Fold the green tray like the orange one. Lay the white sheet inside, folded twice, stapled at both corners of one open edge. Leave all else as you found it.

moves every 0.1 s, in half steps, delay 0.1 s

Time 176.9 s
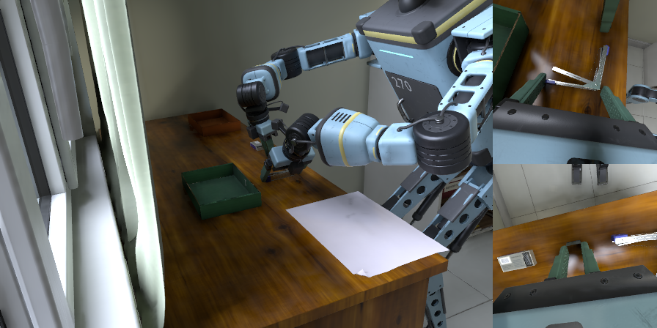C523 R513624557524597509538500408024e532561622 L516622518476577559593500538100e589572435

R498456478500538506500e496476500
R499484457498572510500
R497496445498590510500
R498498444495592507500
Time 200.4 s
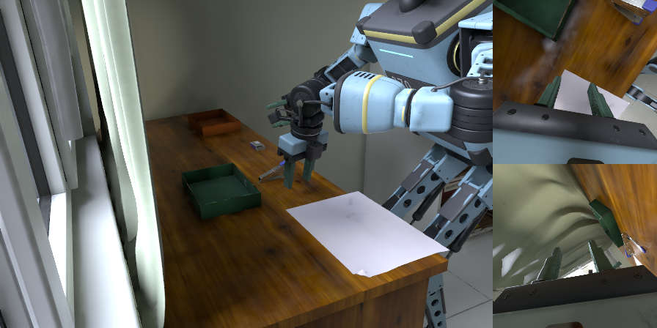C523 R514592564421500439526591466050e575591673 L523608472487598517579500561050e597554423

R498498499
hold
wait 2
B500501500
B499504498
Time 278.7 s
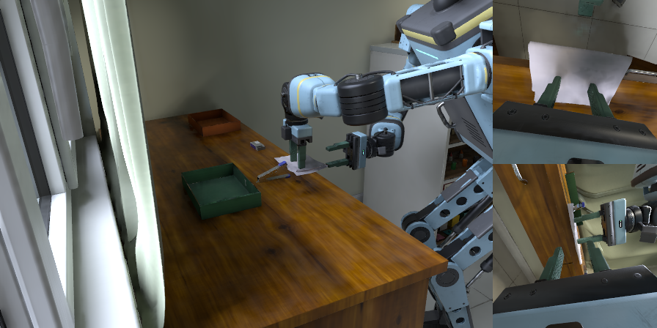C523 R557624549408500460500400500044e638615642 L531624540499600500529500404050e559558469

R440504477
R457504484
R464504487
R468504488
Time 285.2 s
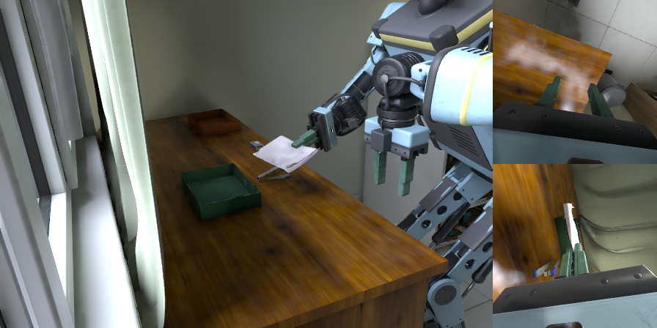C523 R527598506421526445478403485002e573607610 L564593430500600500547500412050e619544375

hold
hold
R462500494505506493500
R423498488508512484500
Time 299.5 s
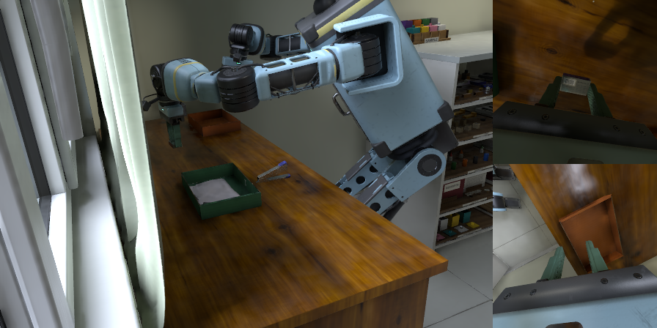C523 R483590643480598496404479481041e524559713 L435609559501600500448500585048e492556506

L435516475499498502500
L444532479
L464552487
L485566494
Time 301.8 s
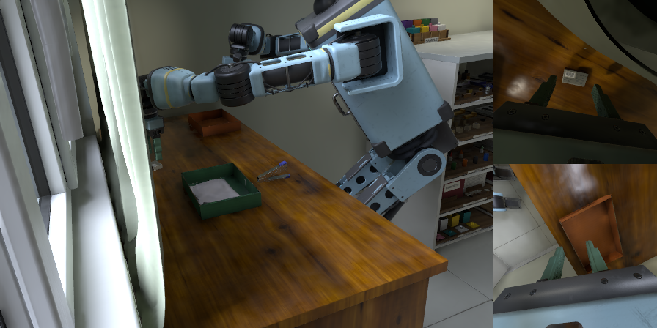C523 R483590643480598496404479481041e524559713 L420614553500600500440500580066e490556519

hold
hold
hold
L537474499491524495506
L574448496482550491511
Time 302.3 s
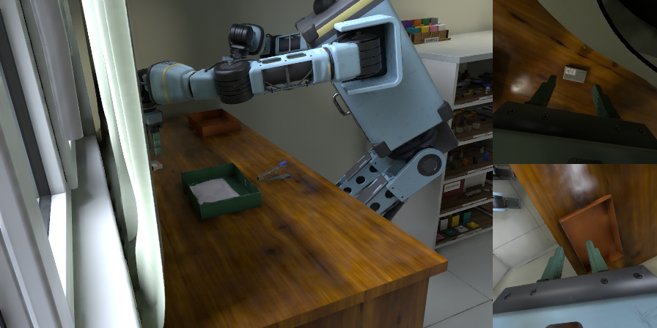C523 R483590643480598496404479481041e524559713 L420611553500600500440500580066e490554519

L596450483479562488500
L607468472479562483506e514482430
L610486465478562479500e517476434
L611494461479562477505e516462442
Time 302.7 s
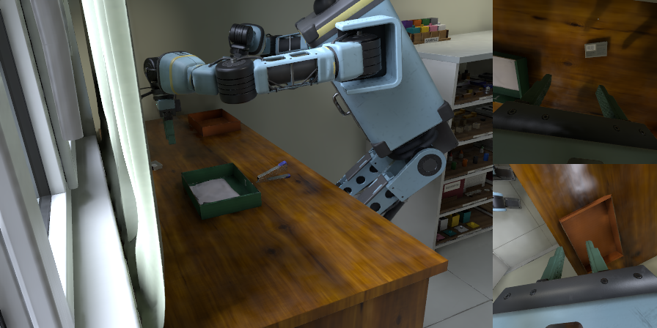C523 R483590643480598496404479481041e524559713 L438602550505599485477516596083e492550505

L612500459480562473500e513448454
L611500456482560469506e513440464
L613500457483558466500e514436473
L612498459484558464505e514436480
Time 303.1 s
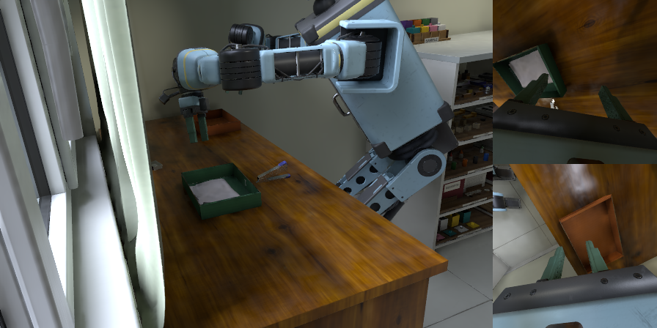C523 R483590643480598496404479481041e524559713 L461602542511593466525530592094e495541494

Re500498500 L612502459484556462500e511450487
L610504458485554460506e509466493
L607512460487552456500e505488491
L606520459487552455505e500512494
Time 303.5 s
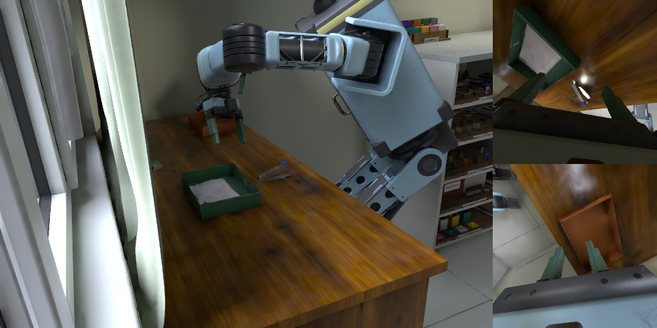C523 R483590643480598496404479481041e524558713 L485602533517585450567527569105e497530491

L605532461488550453500e495528502
L594536465490546453500e492532505
L562524478493528467500
L523508491
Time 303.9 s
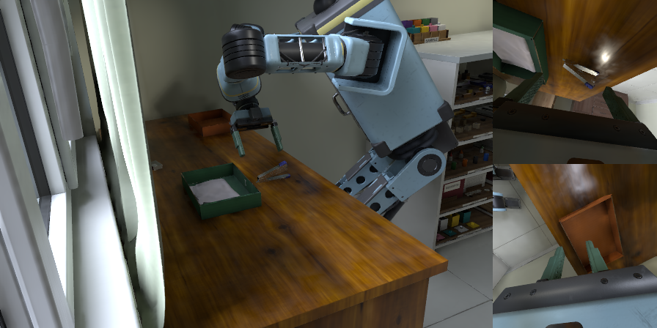C523 R483590643480598496404479481041e524559713 L506608525523573435592505538110e497534491

L503500499
L500500500500500500500
hold
L500504500
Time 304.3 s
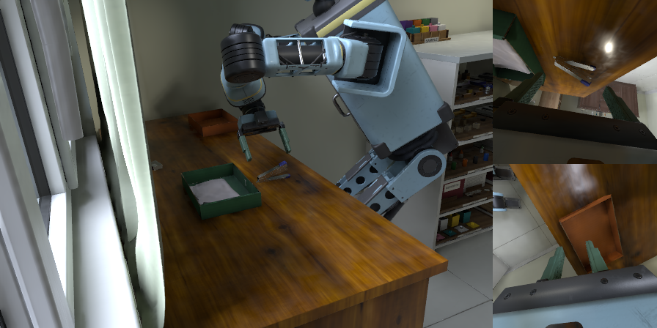C523 R483590643480598496404479481041e523559713 L509609524524571433594500534110e496536491

L501534487500508500500
L504566472500516500500
L507560471500514500500
L506534479
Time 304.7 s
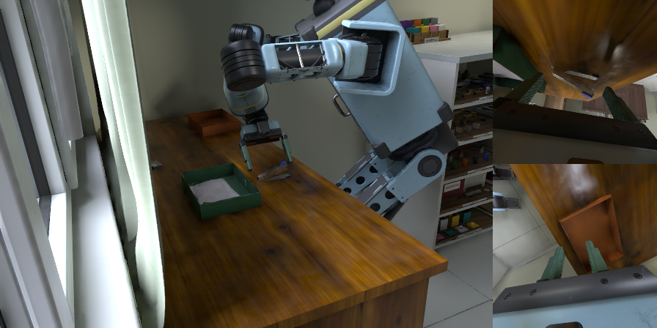C523 R483590643480598496404479481041e523559713 L510618520519570432596500527110e496540490

L503514486
L503506486
L504502491
hold
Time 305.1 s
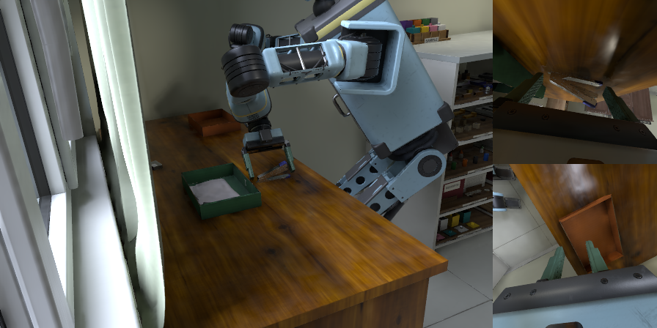C523 R483590643480598496404479481041e523559713 L511621516518570431597500525110e497543488

hold
L498500499500500500485
hold
L500500500
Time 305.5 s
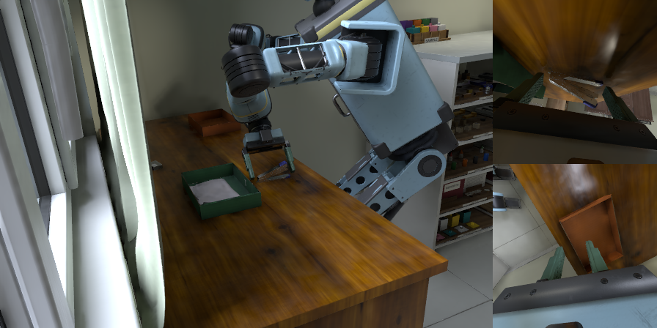C523 R483590643480598496404479481041e523559713 L511621516518570431597500525102e498543488

hold
L499500502500500500488
hold
L500502500
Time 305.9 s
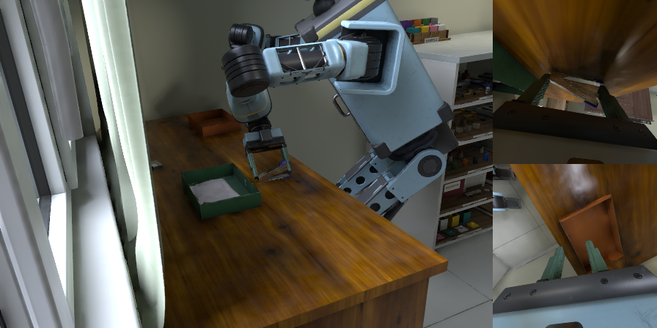C523 R483590643480598496404479481041e523559713 L511621517518570431597500525088e498543488

hold
L501498498502500501493
L501476498502500501504
L500448500e507462492
L500432500
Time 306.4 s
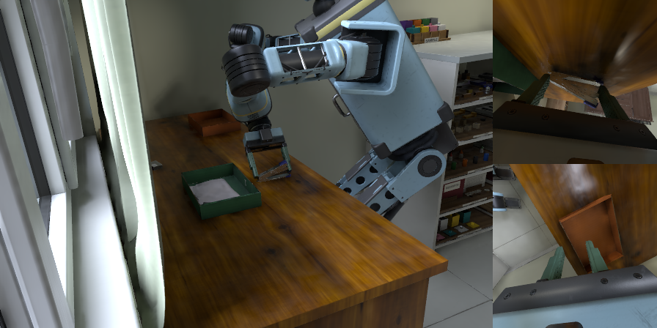C523 R482590643480598496404479481041e523559713 L511619516518571432597500525088e498541487

L500432500498500499500
L500456500
L500482500
hold
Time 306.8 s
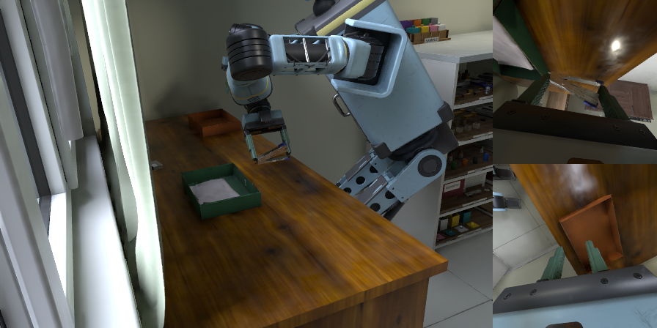C523 R483590643480598496404479481041e523559713 L511607516518571432597500525088e500533484

hold
L474496524531508491500
L450492554564516479500
L446494576578520476500e535504447
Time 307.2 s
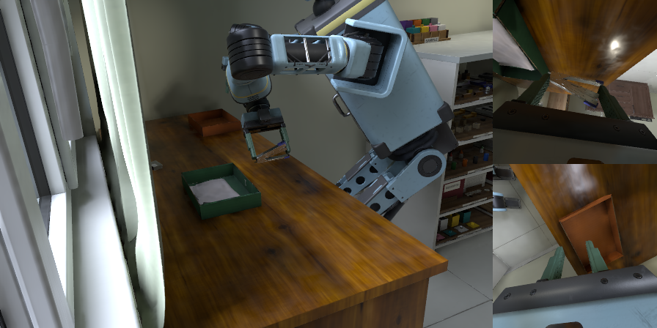C523 R483590643480598496404479481041e523559713 L509606518519576437597495523088e502532482

Re500500500 L455502590576522480500e524516466
L460506598578522485500e516524474
L464508600580524487500
L462502599582524493500
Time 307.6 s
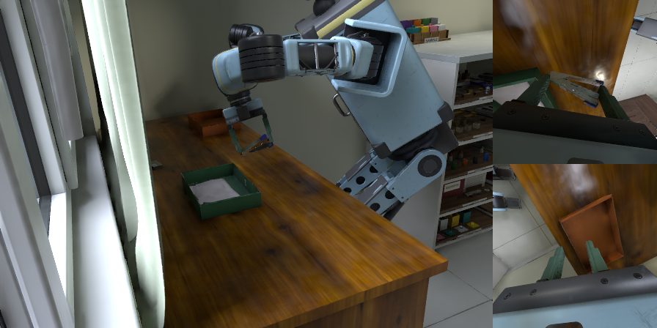C523 R483590643480598496404480481041e523559713 L499606536526595483596473498088e507535474

L464502600581524495500
L464500602582522499500
L462500599580520503500e503560499
L463510591570516507500
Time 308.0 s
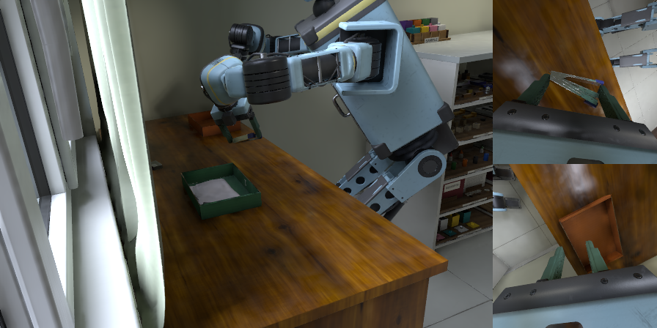C523 R483590643480598496404479481041e523559713 L491606558532589533592480466088e509546471

L468526580555510508500
L480554552531506503500
L491572524
L499560508e497528514
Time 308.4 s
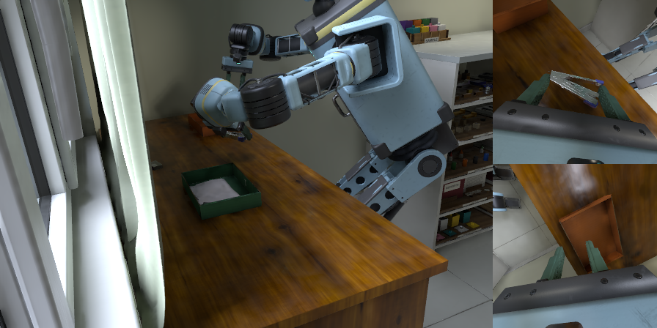C523 R483590643480598496404479481041e523559713 L485612573533571562588500453088e507559474

L501538503e500512506
L500524500e501508503
L500522500e502508501
hold
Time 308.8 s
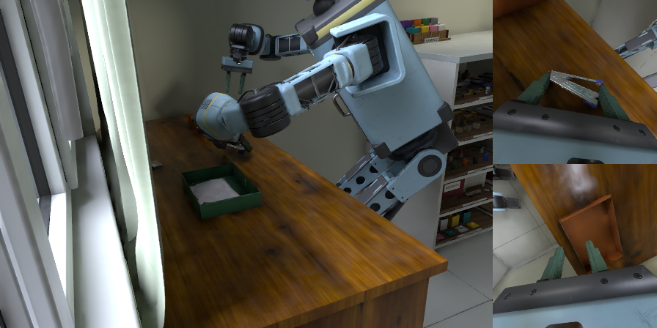C523 R483590643480598496404479481041e523559713 L484621574533571562588500453088e507564477

L502504501
hold
hold
L500504500
L500508500
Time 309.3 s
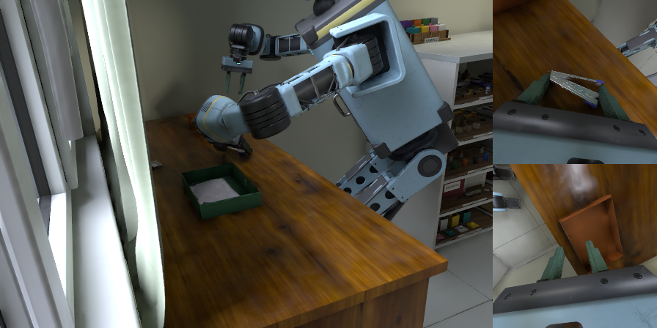C523 R483590643480598496404479481041e523559713 L484623574533571562588500453088e507565477

hold
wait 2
L500506500
L500502500498500499510
L500502500498500499507
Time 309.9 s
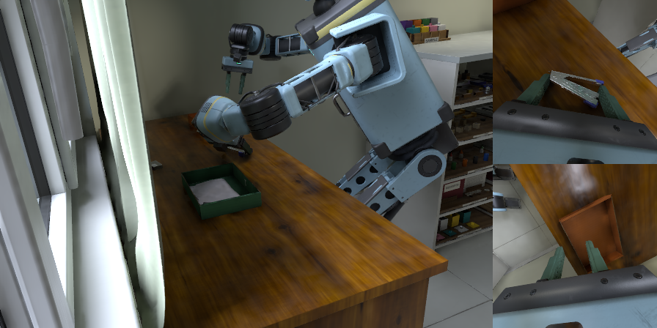C523 R483590643480598496404479481041e523559713 L484623574533570563588500453088e507565477

hold
hold
L500500500500498500515
hold
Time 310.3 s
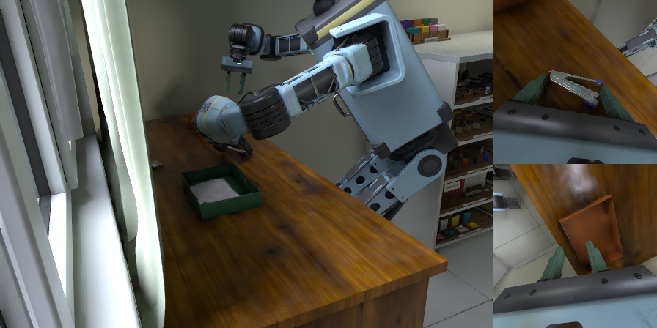C523 R483590643480598496404479481041e523559713 L484623574533571562588500453095e507565477

hold
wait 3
L500498500
L498486495
L497472492
